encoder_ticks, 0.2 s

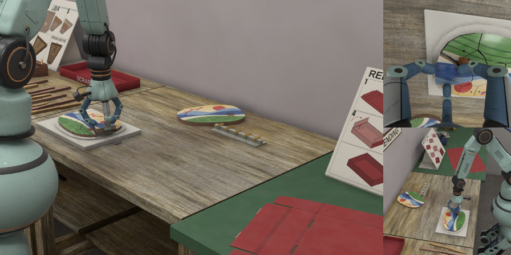R joints -22 27 130 -12 16 -36, 323 139 38, 1 0 -100, 35 94 0, 43, tips 0 -31 133, 26 15 133, -24 14 132. Torso joints 277. Base. Camera -548 -1307 660, 60 72 -35, 77 -64 1
1797,2352,3528,1906,2227,1643,43,0,-31,133,26,15,133,-24,14,132,277,0,0,2048

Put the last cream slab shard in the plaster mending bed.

1790,2350,3547,1807,2188,1743,28,0,-23,129,18,7,129,-16,9,129,277,0,0,2048
